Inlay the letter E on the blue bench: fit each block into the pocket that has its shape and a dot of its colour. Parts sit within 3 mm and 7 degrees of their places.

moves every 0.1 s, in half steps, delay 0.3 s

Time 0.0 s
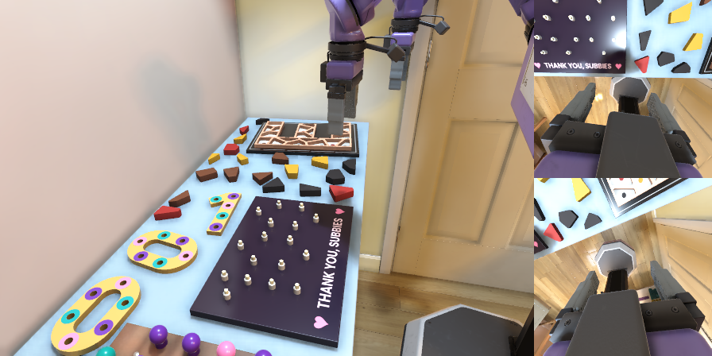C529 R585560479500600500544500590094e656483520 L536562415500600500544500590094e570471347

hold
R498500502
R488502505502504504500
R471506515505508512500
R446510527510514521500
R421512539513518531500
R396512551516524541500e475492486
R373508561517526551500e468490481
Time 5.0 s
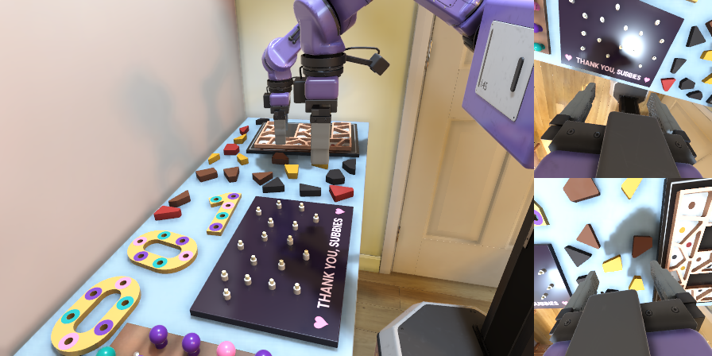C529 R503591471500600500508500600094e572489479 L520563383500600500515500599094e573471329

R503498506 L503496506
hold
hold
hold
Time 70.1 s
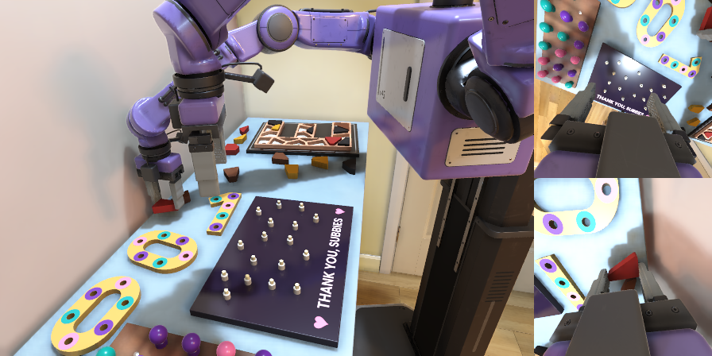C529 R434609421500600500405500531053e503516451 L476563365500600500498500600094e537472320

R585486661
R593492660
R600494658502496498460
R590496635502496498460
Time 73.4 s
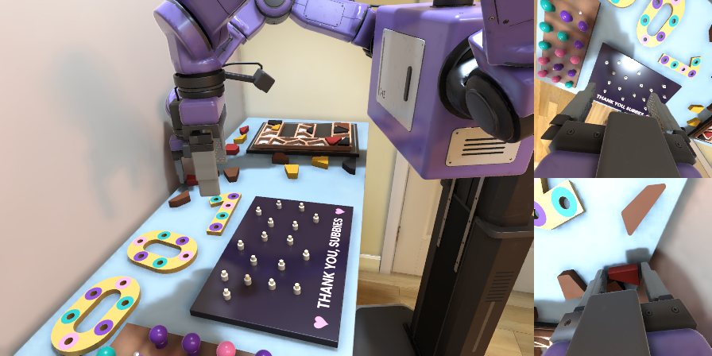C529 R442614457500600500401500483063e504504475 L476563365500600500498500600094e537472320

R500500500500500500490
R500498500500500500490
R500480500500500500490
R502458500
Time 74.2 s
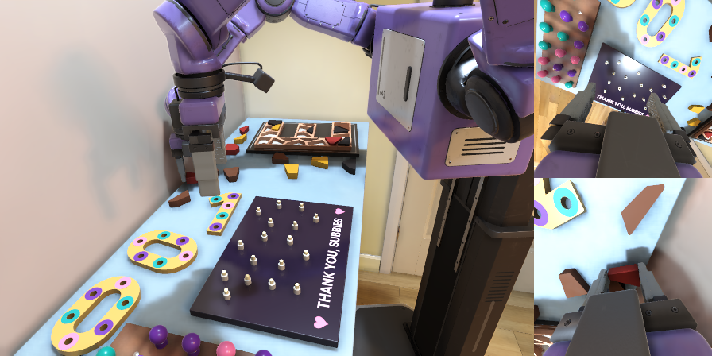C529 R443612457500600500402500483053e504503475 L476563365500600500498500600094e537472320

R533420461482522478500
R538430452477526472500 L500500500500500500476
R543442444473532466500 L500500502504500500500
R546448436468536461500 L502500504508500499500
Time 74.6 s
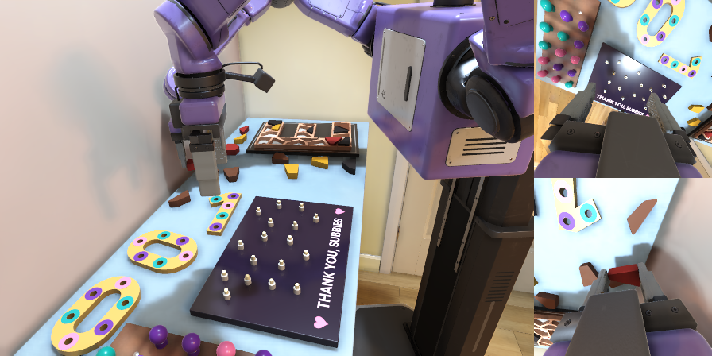C529 R446599455503600497401503487053e508495477 L476562365500600500498500600094e537472320

R552450427466540457500 L505500508516500501500
R555450421462544453500 L505502512526500502500
R561450414459548449500 L508502517536500501500
R562448408455550448500 L510502521546500502500
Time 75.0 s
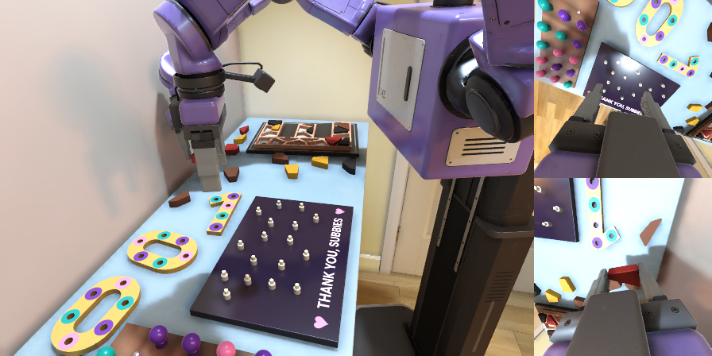C529 R452590446518597481402519502053e510492480 L476563365500600502498498600070e537472320

R564450404455552444500 L512502525556500501500
R564448402453554444500 L515502529564500502500
R563450400453556442500 L515500531572500502500e524600385
R562450402451558442500 L515498533578500501500e528618385
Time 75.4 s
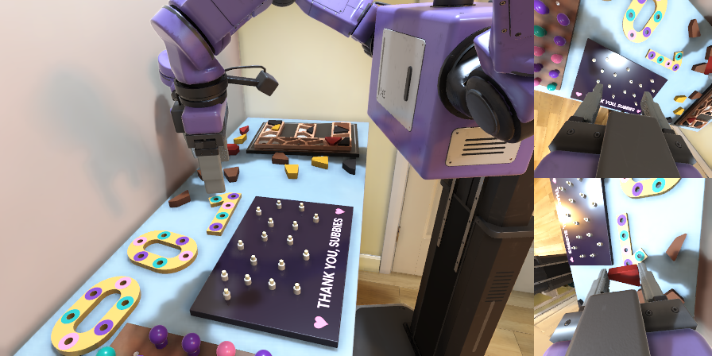C529 R462582432534581453414548520053e510494486 L478563368500597524499476597070e540477308

R560452402451556442500 L517496533582500501500e529632393
R556454407453556442500 L517494533582500501500e530636409
R551458413455552444500 L517494531582500501500
R547460418457550448500 L517494529582498501500
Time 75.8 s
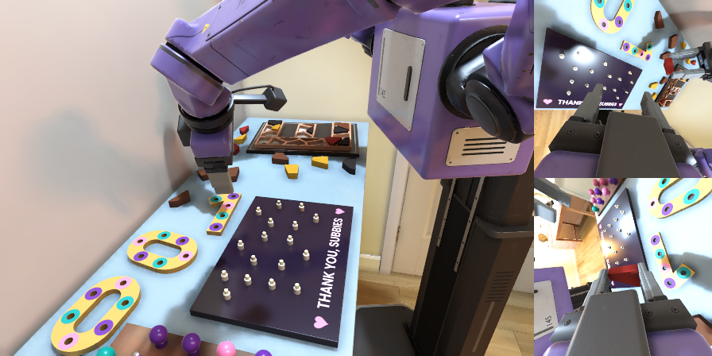C529 R471575418537559428436572526053e511496492 L480563373500584555499445584070e542488295

R543464424460548451500 L516492525581498503500
R540468430464544455500 L516494521576498501500
R535472439466540459500 L514494517568498502500
R529476447471536464500 L511496513562498502500
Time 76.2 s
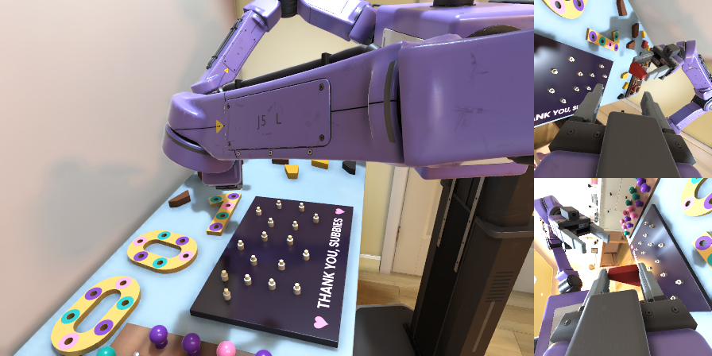C529 R478569405528530409466592520053e512501501 L483562378500553585499415553070e546508283

R524482458475530470500 L507500511552498501500
R519486466482524476500 L507502509544498502500
R514490477486518481500 L507506505534498501500
R511492483491512487500e501524510 L504508504524500502500
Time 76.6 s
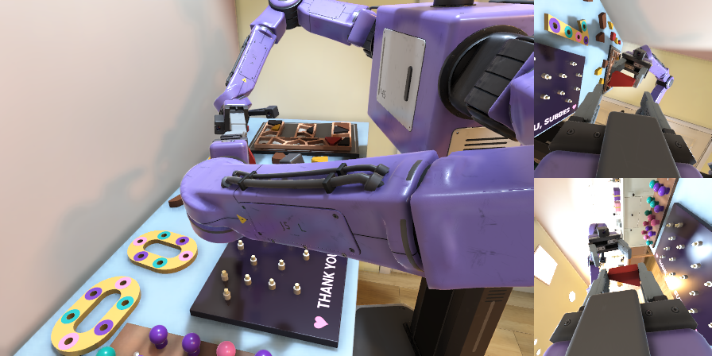C529 R483564395512509401489599508053e513509507 L485561381499520598499402520070e548521279

Re500512504 L502506502
R504498496
L502502502502500500500
hold
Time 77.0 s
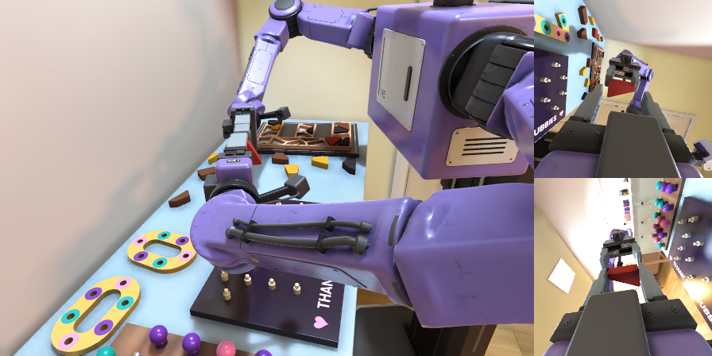C529 R486563391503501400499600501053e513516510 L486562381498502600500400502070e547526279

hold
hold
L500500518
L499500534
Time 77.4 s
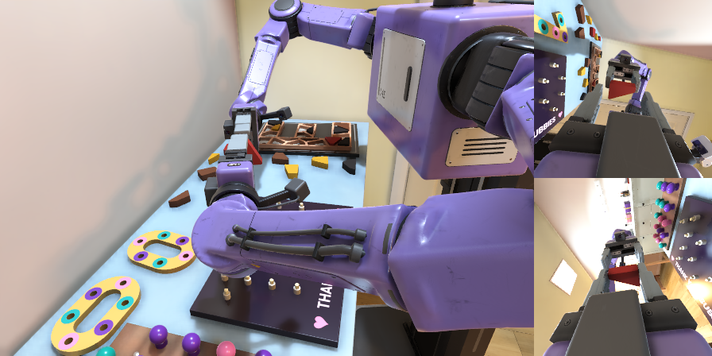C529 R486562391502500400500600500053e513516511 L486563382498500600500400500070e546527280

L500500544
L500500544
L499500536
L500500526
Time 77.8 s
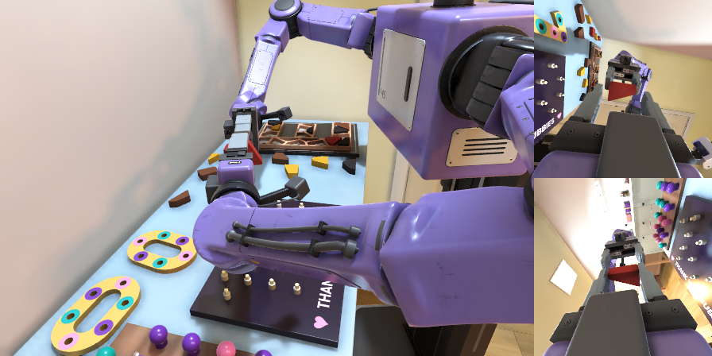C529 R486562391502501400500600501053e513516511 L486563384498500600500400500070e545527280

L499500516
hold
hold
hold
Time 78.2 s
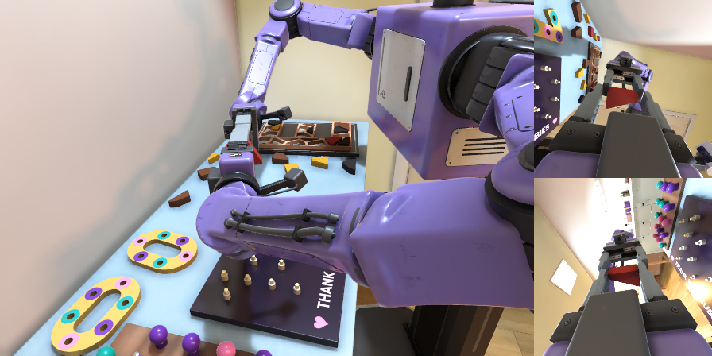C529 R486562391502501400500600501053e513516511 L486563390498500600500400500070e541526282

L500500502500500500460
L500500502500500500460
L500500500500500500460
L500500500500500500490
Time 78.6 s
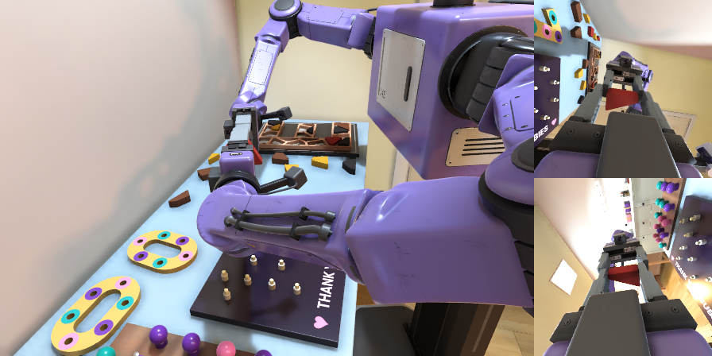C529 R486562391502500400500600500053e513516511 L486563390498500600500400500070e541526282

L500500500500500500490
L500500500500500500490
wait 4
R500500500498500500517
hold
R500500500
hold
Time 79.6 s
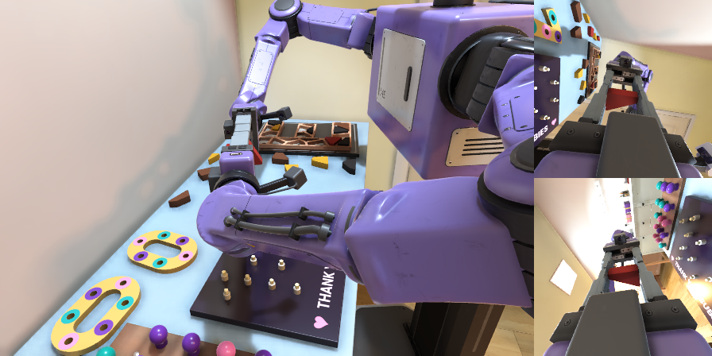C529 R486563391502501400500600501054e513516511 L486563391498500600500400500053e540526282

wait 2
R500500504
R501500512
R500500524
R499500536
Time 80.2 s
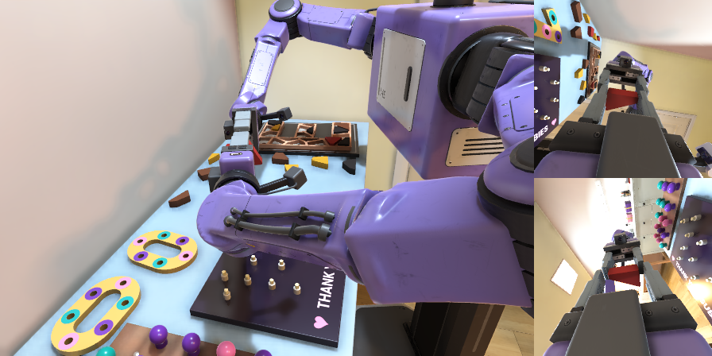C529 R486563391502500400500600500070e513517511 L486563391498500600500400500053e540526282

R498502548504504498500
R495504557507508493500
R492506565511514487500
R490510571513516483500
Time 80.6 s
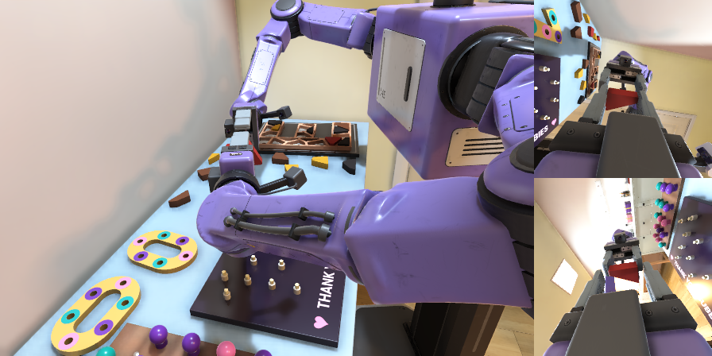C529 R486563395502500400500600500070e514516512 L486563390498500600500400500053e540526282

R489514581516520478474e556468547 L500500502498500500500
R488516591520524476500e567462548 L496502504494502501500
R485518604524528472500e579456551 L493506511488504503500
R482520618525532470500e589452548 L487510517480506506500
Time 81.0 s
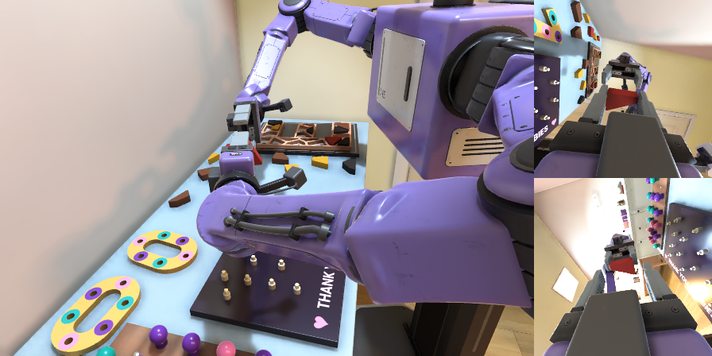C529 R484564406494506400508599506070e522513521 L486563391498500600500400500053e540526282

R481524630527536465500e594442540 L480516528469508509500
R481528642529538463500 L475522536459512512500
R479530652532540459500 L468526543449514515500
R478532665534542457500 L462532548441516515500
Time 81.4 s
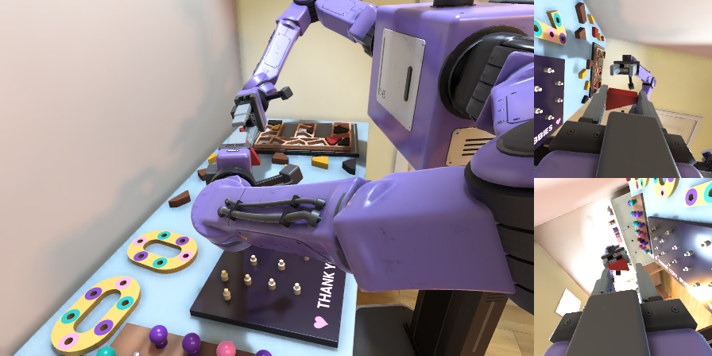C529 R482567420483519403522596515044e531508526 L484564392500506600502400506053e539525283

R477534673536546455500 L454536552433518518500
R476536683538548454500e547384438 L451540555426520521500
R477536689540550454500e525388419 L447542557422522523500
R479536695540550452500e502398407 L443544557418522523500
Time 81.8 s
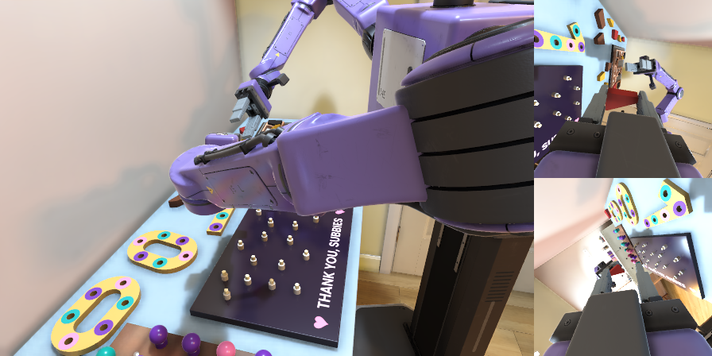C529 R480571442470539413545586523044e545496529 L480568399507531595510405531053e530516290

R481538696540550452500e481416403 L441544557418522523500
R483538696540550452500 L441546555418522523500
R485540692540548452500 L442546553420522523500
R487540688540548454500 L444546551424522523500
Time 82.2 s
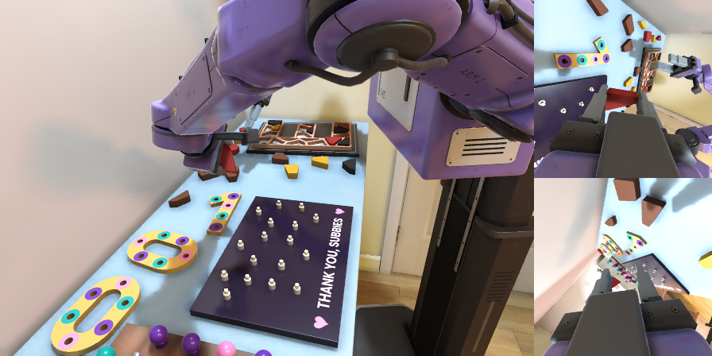C529 R476578474463565434573565522044e550477516 L471575408512571570527430566053e516495318

R488540682540546454500 L448546547430520522500
R488540676538544456500 L452544542435520520500
R489538666536542459500 L459544538443516517500
R490540658535540461500 L467544531453514514500e496556609
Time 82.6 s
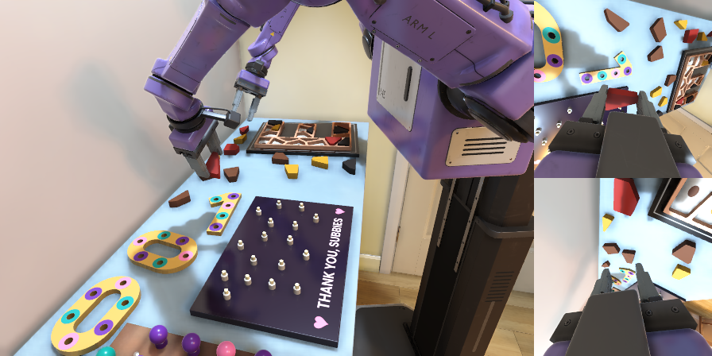C529 R475584502467584458590541512044e541472504 L462582416508593535542465584053e513489349

R493540645533536463500 L474544524463512511500e488562573
R494540633529534465500 L481544518475508508500e484560542
R494540617527530469500 L489538511482504506500e486548523
R495540603524526474500 L494526505490502503500e491530511
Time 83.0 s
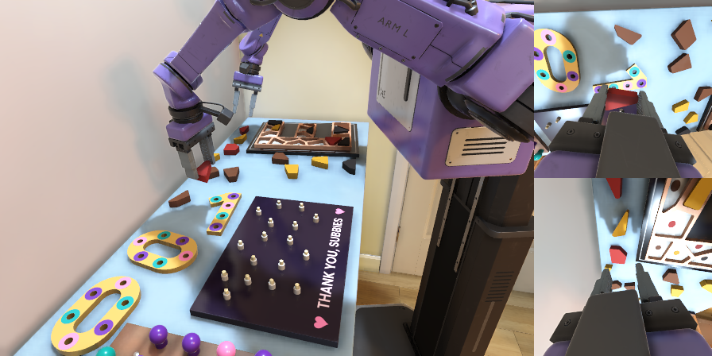C529 R474590524478595477598522499044e531476498 L457588421503599510550490586053e513494366

R496540589522522478500 Le496514504
R497540575519518482500
R497542556513514485500
R498542540509510489500
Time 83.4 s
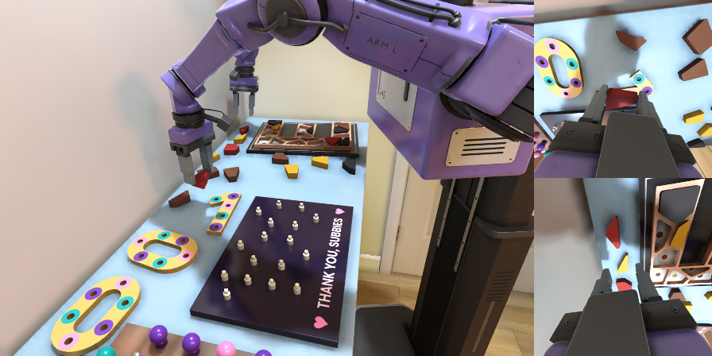C529 R473596544493599493598506484044e517489496 L455594422500600500553500585053e511502371

R492542527505506493500
R483542518
R479540512
R482538506
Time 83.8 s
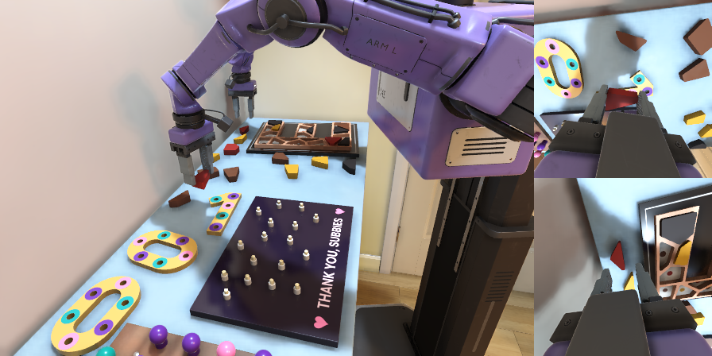C529 R473602551499600499598500478044e513496497 L455594423500600500553500585053e511502372

R490534503
R496528500
R500518500
hold
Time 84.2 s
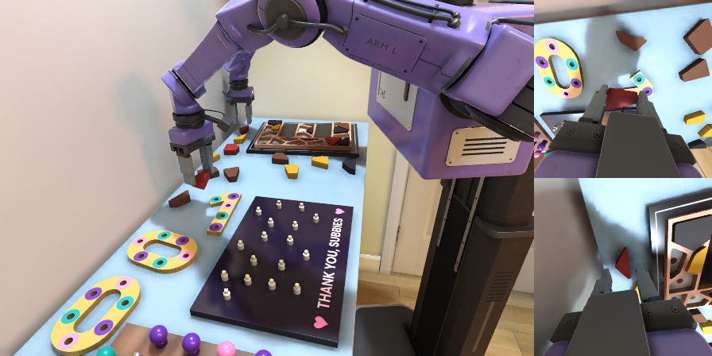C529 R470609553500600500597500477044e510503499 L455594423500600500553500585053e511502372

hold
hold
hold
R500514498
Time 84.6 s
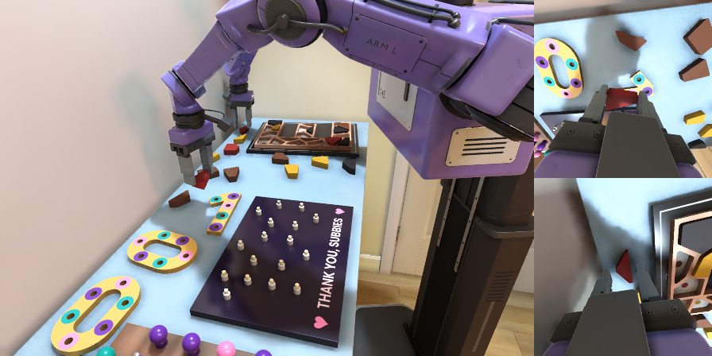C529 R470611553500600500597500477044e510505500 L455594423500600500553500585053e511502372

R500526498500502500500
R500528498
R500520500500502500460
R500508500500500500460
R502502500500500500460
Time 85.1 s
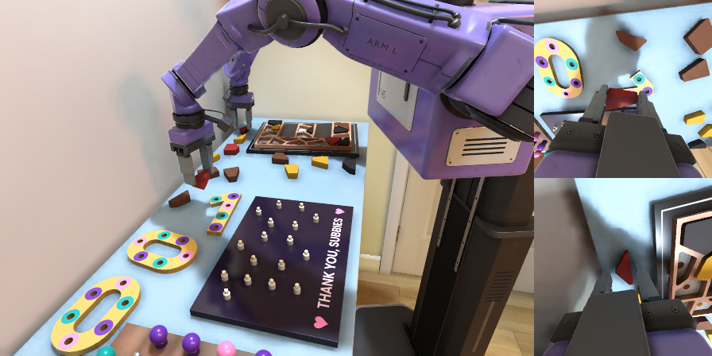C529 R470613553500600500597500477044e510506500 L455594422500600500553500585053e511502372

R502500500500500500490
R502496500500500500490
R500478500500500500490
R502456498500498500500
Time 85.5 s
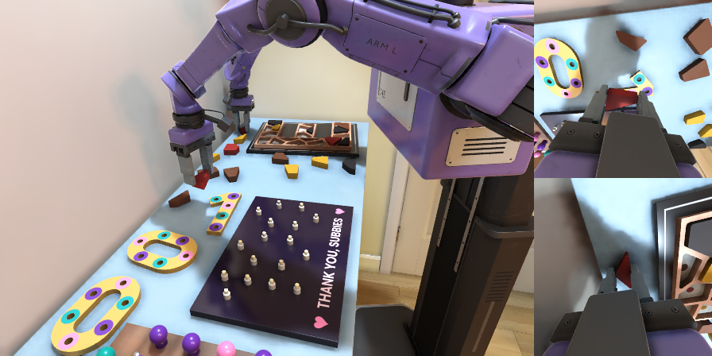C529 R470615553500600500597500476028e509508500 L455594422500600500553500585053e511502372

R511442489502484500500e510450479
R528438475500464500500e516434473
R550446455500440500500e525418468
R573454437500420500500e539406468
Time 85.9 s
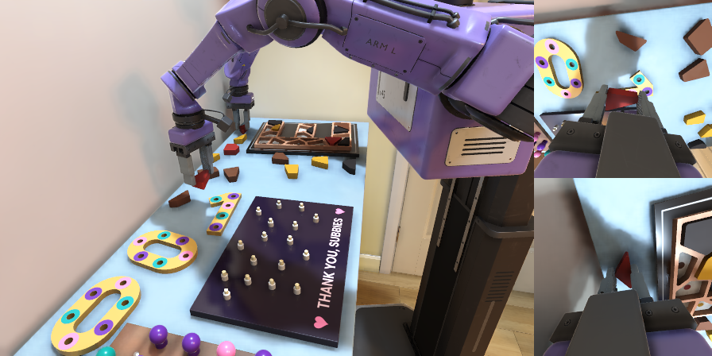C529 R470612553500600500597500477028e510506500 L455594423500600500553500585053e511502372

R588466424500408498500e550402471
R599474415500400498500
R602480411500398498500
R604486408500396498500
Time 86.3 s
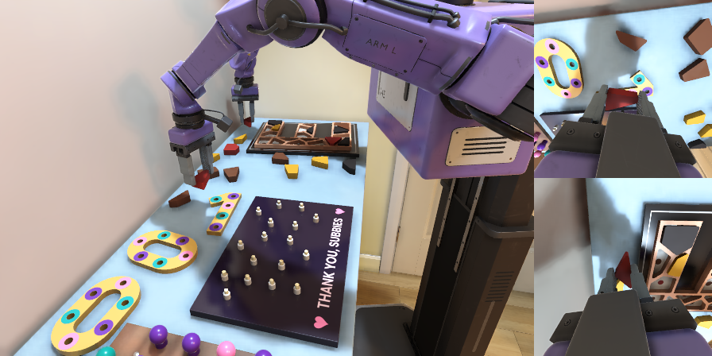C529 R477604546499600500600501506028e513495496 L455594422500600500553500585053e511502372

R604490406500396498500
R602494409500396498500
R599502413500396498500
R589510420500400498500
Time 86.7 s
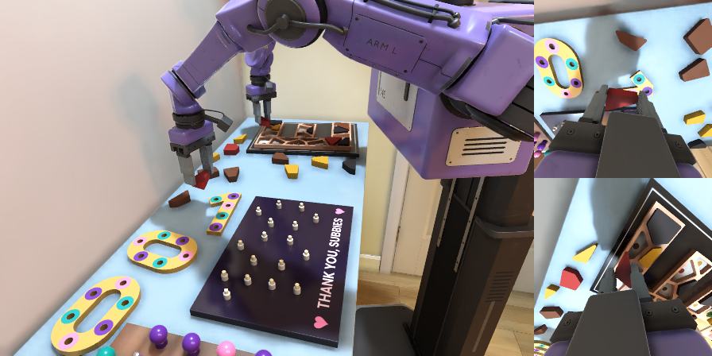C529 R492600533500600500583500556028e522480493 L455594422500600500553500585053e511502372

R572520433498414500500
R554528451498432500500
R532530471498456500500
R517526484
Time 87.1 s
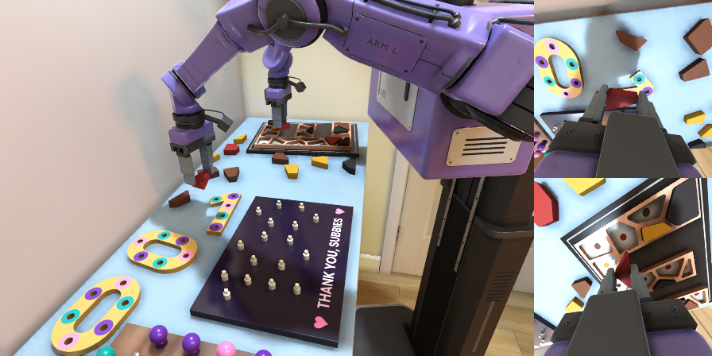C529 R507601520500600501543499590028e533472493 L455594422500600500553500585053e511502372

hold
R502508498
hold
hold
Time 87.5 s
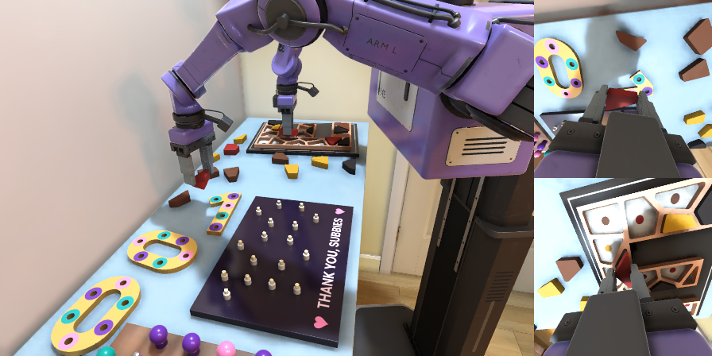C529 R512605516500600500520500598028e535471496 L455594423500600500553500585053e511502372

R500500500
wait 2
R500504498
R500508498
R498514500502500500500
R498516500
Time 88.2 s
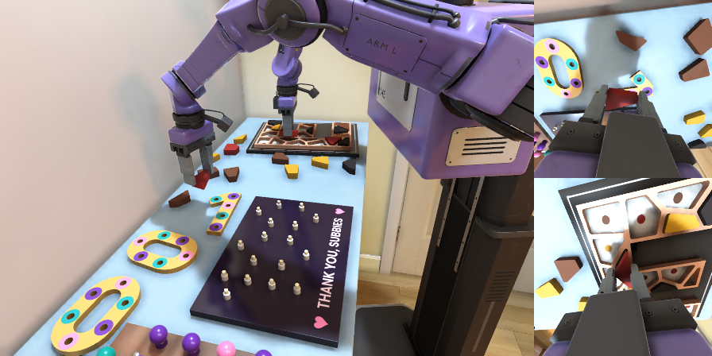C529 R512606515500600500519500598028e535472497 L455594423500600500553500585053e511502372

R500516500
R500516500
R500516500
R500514500
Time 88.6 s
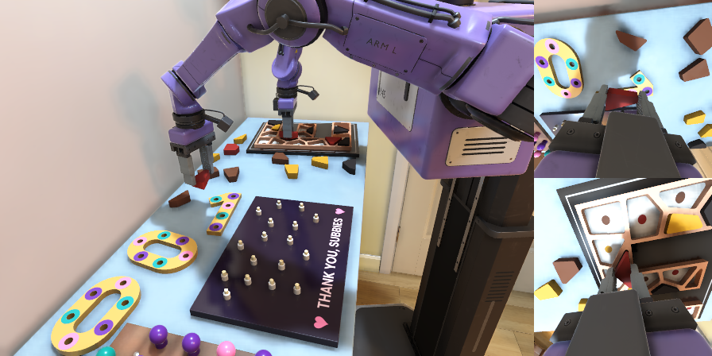C529 R512607515500600500519500598028e533473497 L455594423500600500553500585053e511502372

R500508500
hold
hold
hold
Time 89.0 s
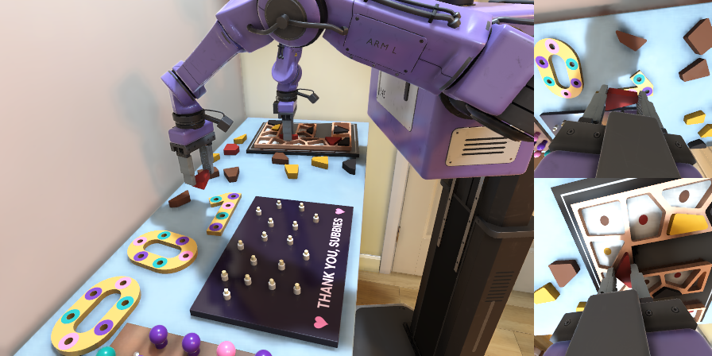C529 R512610515500600500519500598028e531475498 L455594423500600500553500585053e511502372

R502500500500500500510
R500500500500500500505
hold
hold
R500490500
